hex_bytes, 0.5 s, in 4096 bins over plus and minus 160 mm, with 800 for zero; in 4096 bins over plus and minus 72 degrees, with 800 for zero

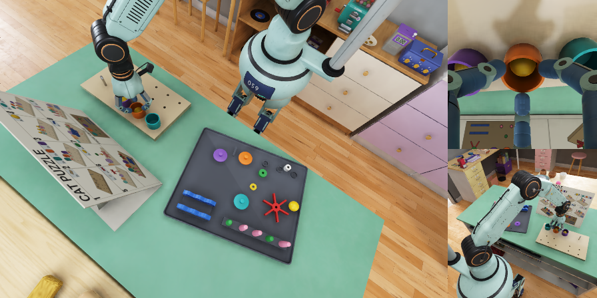R -224 617 435, -1 100 1, 33 1 -94, 39, tips 0 -27 147, 23 14 146, -24 14 147. Base. Camera 688, 13 90 42, 99 -14 0

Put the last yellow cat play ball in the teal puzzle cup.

95399675980080084ABA5800800800800800800800800800800800800
